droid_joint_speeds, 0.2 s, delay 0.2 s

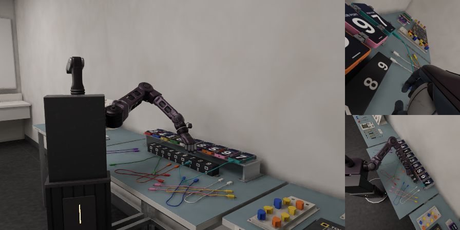R joints 116 33 105 113 -133 -22 49, 59 -567 101, 1 -4 -100, -95 -31 0, 9, tips 15 24 91, 15 54 92, 5 36 62, -8 34 56, -18 33 50. Torso joints 650. Base. Camera -1368 -94 569, 95 -25 -17, -25 -97 1

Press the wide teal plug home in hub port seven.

[-0.16, 0.04, 0.29, 0.00, 0.15, 0.15, 0.04, 0.89, 0.000, 0.000, 0.000, 0.000, 0.000, 0.000, 0.000, 0.000, 0.000, 0.000, 0.000, 0.000, 0.000, 0.000, 0.000, 0.001, 0.000, 0.000, 0.00]
